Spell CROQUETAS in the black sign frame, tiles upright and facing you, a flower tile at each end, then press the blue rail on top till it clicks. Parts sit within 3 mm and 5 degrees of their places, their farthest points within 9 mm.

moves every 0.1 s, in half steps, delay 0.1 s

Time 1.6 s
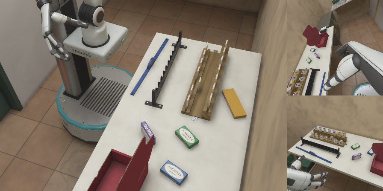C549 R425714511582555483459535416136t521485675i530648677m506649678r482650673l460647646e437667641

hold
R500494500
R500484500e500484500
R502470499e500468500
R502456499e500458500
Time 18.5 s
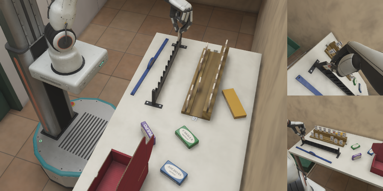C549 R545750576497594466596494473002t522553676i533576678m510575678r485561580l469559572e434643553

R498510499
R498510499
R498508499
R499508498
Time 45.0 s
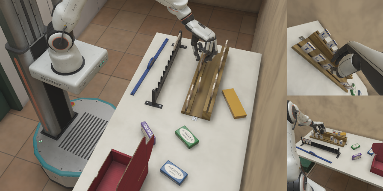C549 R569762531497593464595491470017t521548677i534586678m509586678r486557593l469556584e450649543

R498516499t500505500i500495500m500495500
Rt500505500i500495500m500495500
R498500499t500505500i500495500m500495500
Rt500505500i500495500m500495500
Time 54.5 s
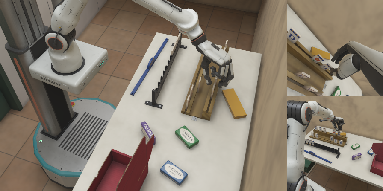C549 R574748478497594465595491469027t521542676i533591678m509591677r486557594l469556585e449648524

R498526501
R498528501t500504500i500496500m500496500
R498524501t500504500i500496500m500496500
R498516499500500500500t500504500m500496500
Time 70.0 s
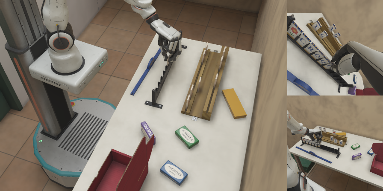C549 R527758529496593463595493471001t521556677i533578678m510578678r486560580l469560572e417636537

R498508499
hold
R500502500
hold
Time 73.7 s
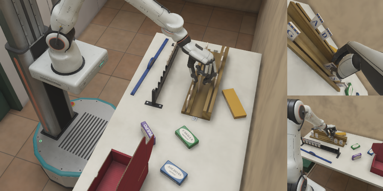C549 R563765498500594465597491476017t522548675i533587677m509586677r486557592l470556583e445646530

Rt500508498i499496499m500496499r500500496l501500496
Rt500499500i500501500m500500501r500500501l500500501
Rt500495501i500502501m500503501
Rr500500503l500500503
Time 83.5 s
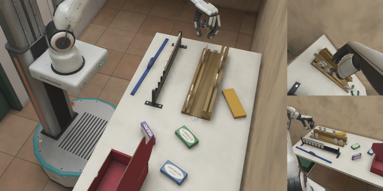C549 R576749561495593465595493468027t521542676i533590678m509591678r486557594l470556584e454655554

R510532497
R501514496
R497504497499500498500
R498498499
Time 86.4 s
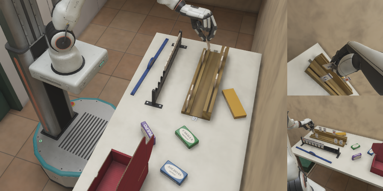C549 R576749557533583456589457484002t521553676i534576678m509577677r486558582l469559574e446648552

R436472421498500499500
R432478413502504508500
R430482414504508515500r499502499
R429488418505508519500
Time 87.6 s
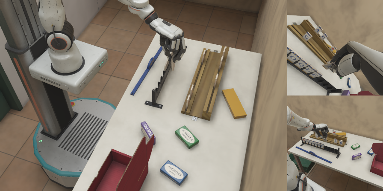C549 R527744512504593464595485471002t521553676i534576678m509577677r485561579l469560572e401634533

R467508493503504510500
R487506498
R496504499
hold
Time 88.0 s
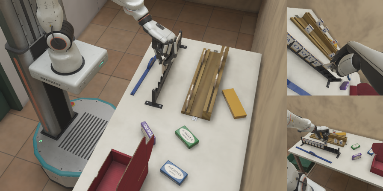C549 R520745510498594465595490469002t521553676i534576678m509577677r485561579l469560572e399634533

hold
hold
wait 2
R500502500
R501506502499502502500
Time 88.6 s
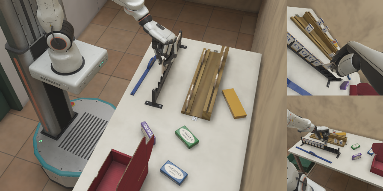C549 R520746510498594465595491469002t521553676i534576678m509577677r485561579l469560572e399634533

R501508502
R501510502498502501500
R498510501
R500508500
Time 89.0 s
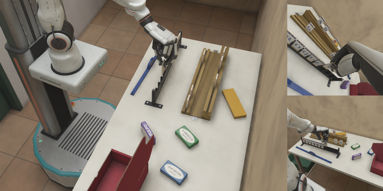C549 R520748511496593464594491467002t521553676i534576678m509577677r485561579l469560572e402634533

R501506498
R501508498t502514496m499494498
R499510498
R498510501
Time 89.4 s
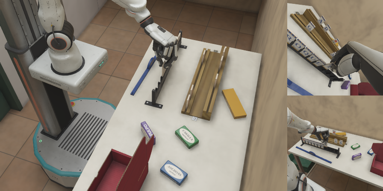C549 R521750511496593464594491467002t521553676i534576678m509577678r485561579l469560572e404634533

R498508501
R498508499
R498510499
R498510499
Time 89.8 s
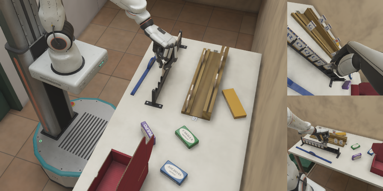C549 R521752511496593464594491467002t521554676i534576678m509577678r485561579l469560572e405634533

R498508501
R498508501
R499508498
R499510498
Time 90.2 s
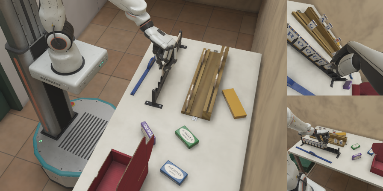C549 R521754511496593464594491467002t521554676i534576678m509577678r485561579l469560572e407634534

R498510499
R498508501
R498508501
R500508500
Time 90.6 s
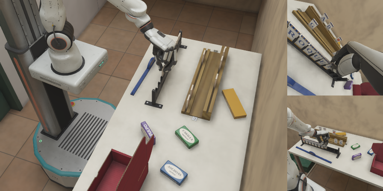C549 R521757511496593464594491467002t521554676i534576678m509577678r485561579l469560572e409634534

R499508498
R498508499
R498510499
R498508501
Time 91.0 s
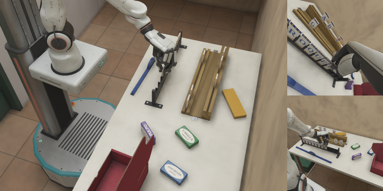C549 R521758511496593464594491467002t521554676i534576678m509577678r485561579l469560572e410635534

hold
hold
R498502499t502512496i498494498
Rt501505499i499497499m500498499
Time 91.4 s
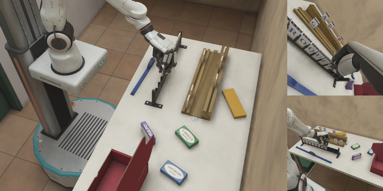C549 R521759511496593464594491467002t521554676i534576678m509577678r485561579l469560572e411635534

Rt500499500i500501500m500501500
R499500498
R499484498t500498500i500502500m500502500
R498462501t500498500i500502500m500502500
R501432502t500496500i500505500m500505500r500500501l500500501
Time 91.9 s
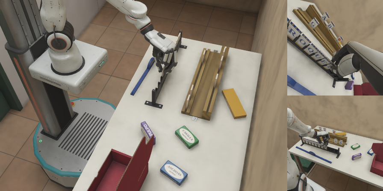C549 R521757511496593464594491467006t521551677i534578678m509579678r485561579l469560572e410635534

R507408502t500491500i500511500m500511500r500499502l500499502
R519396509i500511500m500511500r500497509l501497507
R535398519r500498506l502495507
R557414532r500498509l501498507
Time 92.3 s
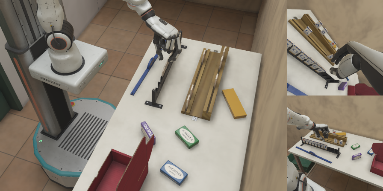C549 R525735513497593464594491467026t521542677i534590678m509590678r486558586l469556578e400634533

R574434539r500499507l500500504
R585458544r500498505l500501504
R595474548r500500503
R599488547
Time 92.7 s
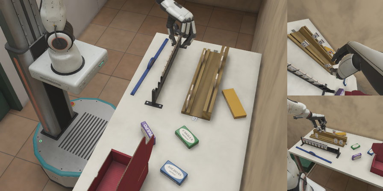C549 R543725523495593464594492467028t521542677i534590678m509591678r486557593l469556583e416635536

R600498544501500498500l501499501
R601508540l501499501
R600516538
R601522532
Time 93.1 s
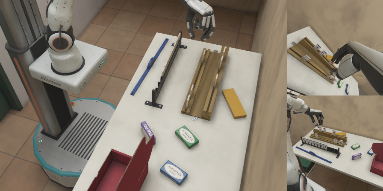C549 R563726531495593464594493467028t521542677i534590678m509591678r486557594l470555584e432640539

R601530527
R598538522
R594548517
R579558509
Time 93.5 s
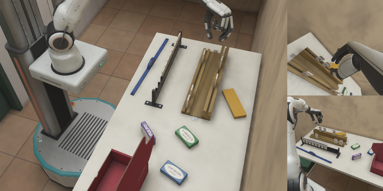C549 R585734538494593464594493467028t521542677i534590678m509591678r486557594l470555584e454652545

R563564501
R536552496
R513534496
R501512496
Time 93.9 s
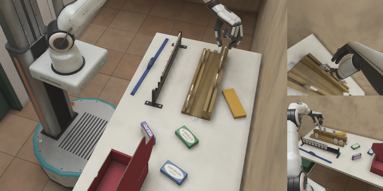C549 R597746539495593464594493467028t521542677i534591678m509591678r486557594l470555584e467665547

R497504497
hold
R498498499
hold
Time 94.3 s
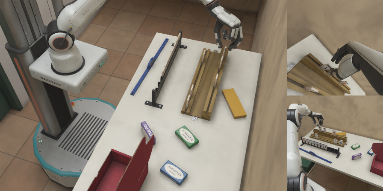C549 R597747538496593464594491467028t521542677i534591678m509591678r486557594l470555584e467665547

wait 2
R496504499502498499500t500505500i500495500m500495500
R495514497502496499500
R497524497t500505500i500495500m500495500
R498528499t500504500i500495500m500495500
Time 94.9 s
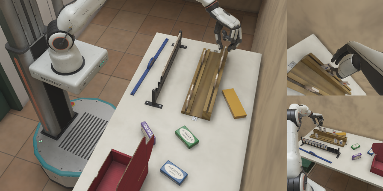C549 R597751538497594465595492469018t521546677i534586678m509586678r486557594l470555584e467665546

R498524499t500504500i500495500m500495500
R498514499501498498500t500504500i500495500m500495500
Rt500504500i500495500m500494500
R496498499t500504500i500495500m500495500
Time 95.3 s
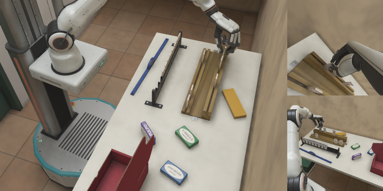C549 R597755538498594465595491469008t521551677i534580678m509580678r486557594l470555584e467665546

Rt500505500i500494500m500494500
Rt500501500i500498500m500499500
R498494499t501506497i499497498m500498498r500500499l500500499
R498488499t501512496i498496498m499496497r500500496l501500496
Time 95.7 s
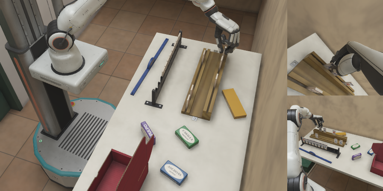C549 R597754538498594465595491469004t521552677i534577679m509577679r486557594l470555584e467665546

R498474499t502516494i498494497m499493496l501501496
R496462499499500498500t501514496r500500496l501501496
R494456500494496487500i499493497r500500496l501501496
R489456499491492477500r500500496
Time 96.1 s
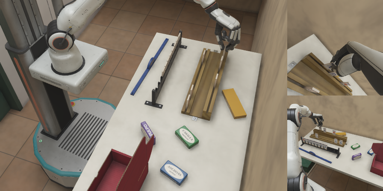C549 R597748538502593464595487471002t521554676i533577678m508577678r486557588l470556579e464662546

R485458498490490474500r500501496l501501497
R484464496490490474500r500501496l500501497
R482468497491490476500
R479470491491492477500r500501496l500501497
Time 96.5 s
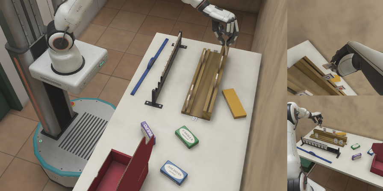C549 R595740537520589459593469478002t521554676i534577678m508577678r486558584l470558576e457654545

R471470485492494479500
R460470478493494481500
R440472465494494485500r499502498l500501499
R421478450
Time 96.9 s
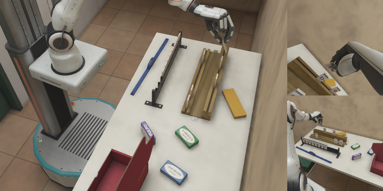C549 R587733532537581455587453487002t521554676i534577678m508577678r486559581l469559573e443645542

R413488442501502502500
R410498440503504510500
R408508441504506513500
R406512441505508517500
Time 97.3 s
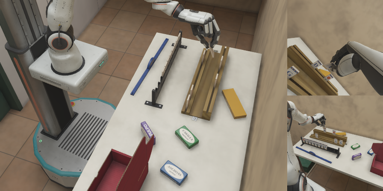C549 R568732520534583456589456485002t521554676i534577678m508577678r486560580l469559573e427638537

R407516443506508521500
R406516448508508521500
R405518450508510521500
R404520455507510523500
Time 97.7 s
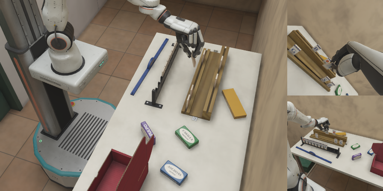C549 R550736510522588459592467479002t521554676i534577678m508577678r486560580l469559573e416635534

R403524459507510523500
R404524463506508521500
R411524471506508521500
R417522480505508519500
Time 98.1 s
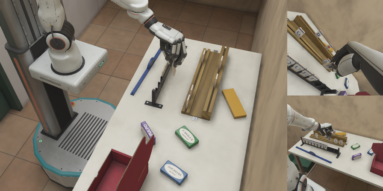C549 R528741502507592462595482473002t521554676i534577678m508577678r486560580l469559573e403634533

R441518490504506513500
R466512497503504510500
R485508500
hold
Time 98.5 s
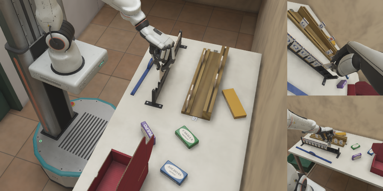C549 R517745501498593465595490469002t521554676i534577678m508577678r486560580l469559573e396634533

hold
R500500500
hold
hold
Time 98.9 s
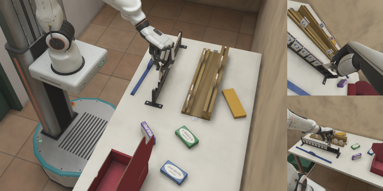C549 R517746501497593465595491469002t521554676i534577678m508577678r486560580l469559573e396634533

hold
R500500500
R500506500
R501510502502500501500
R501510502
R500508500
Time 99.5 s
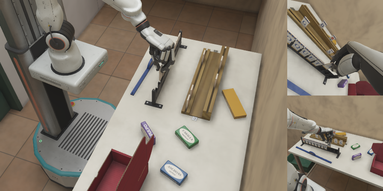C549 R517747501496594466595492469002t521554676i534577678m508577678r486560580l469559573e398634533

R498508501
R500508500
R501508498
R501508498
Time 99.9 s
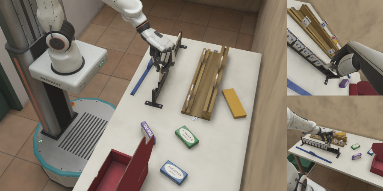C549 R517749502496594466595492469002t521554676i534577678m508577678r486560580l469559573e399634533

R499510498
R498510501
R498508501
R498508499
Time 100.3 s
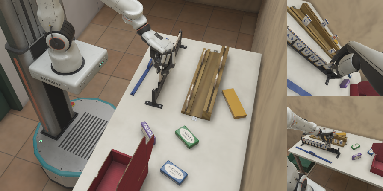C549 R517752501496594466595492469002t521554676i534577678m508577678r486560580l469559573e401634533

R498510499
R498508499
R500508500
R500510500
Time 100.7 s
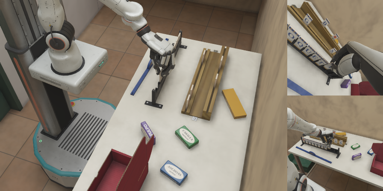C549 R517754501496594466595492469002t521554676i534577678m508577678r486560580l469559573e402634533

R499510498
R498508499500500500500
R498508499
R498510501
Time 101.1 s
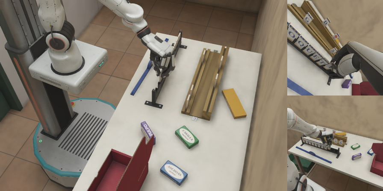C549 R517756501496594466595492469002t521554676i534577678m508577678r486560580l469559573e404634533

R500510500
R499508498
R498508499
R498508499
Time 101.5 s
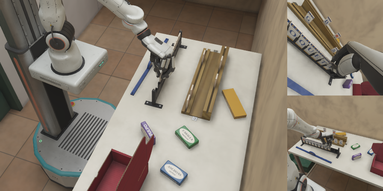C549 R517758501496594465595492469002t521554676i534577678m508577678r486560580l469559573e406634533

R500508500
hold
hold
R498502499m500494498r500501499
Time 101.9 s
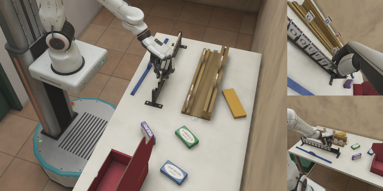C549 R517759501496594465595492469002t521554676i534577677m508577677r486560580l469559573e407634533

R498504499t501506498i499497499m500497499
Rt500499500i500501500m499500500r500499500
Rm500501500r500499500
R498502499t500499500i500502500m500502500
R499486498t500498500i500502500m500503500
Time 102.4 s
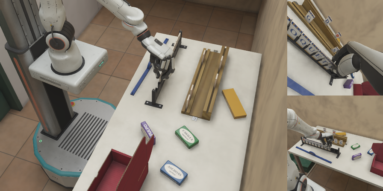C549 R517760501496594465595492469004t521552676i534578678m508578678r486559580l469559573e407634533

R499464498t500497500i500504500m500504500
R499438498t500491500i500510500m500510500r500498503l500500503
R499420498i500510500m500510500r500498509l500499505
R503406497t501494500i500508500l501496506
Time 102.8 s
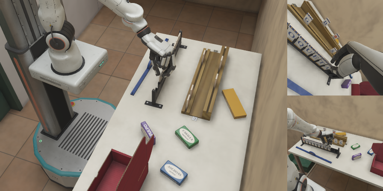C549 R518750501496594465595492469017t521546676i533585678m508585678r486558582l469559574e399634533

R509404493m500503500r500499505l501497507
R520416488r500500503l500499504
R529436484r500500503l500501504
R545470477500500500500r500500503l501500503
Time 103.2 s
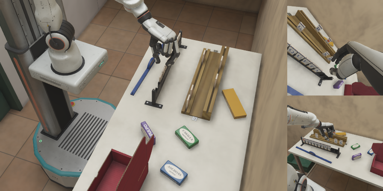C549 R520733500497594466595492469026t521543676i534590678m508590678r486557589l469556581e393635534

R558500471r500500503l501500502
R572532467r500500503l501499501
R579554465r500500502l500499501
R581570464497498497500
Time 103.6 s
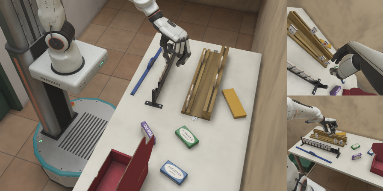C549 R534734493496594466595493469027t521543676i534590678m508590678r486557593l470556584e412635532

R576574466
R563578474
R548576480
R526558488
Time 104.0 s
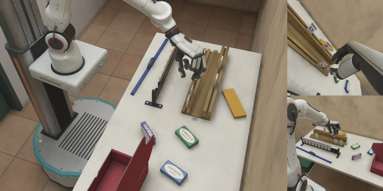C549 R548748487496594465595493469027t521543676i534590678m508590678r486557594l469555585e428638529

R509536495
R500516500
hold
hold
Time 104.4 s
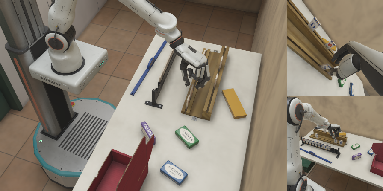C549 R552757486497594465595492469027t521543676i534590678m508590678r486557594l469555585e436641528

hold
hold
R498506501t500504500i500497500m501495500
R496516501
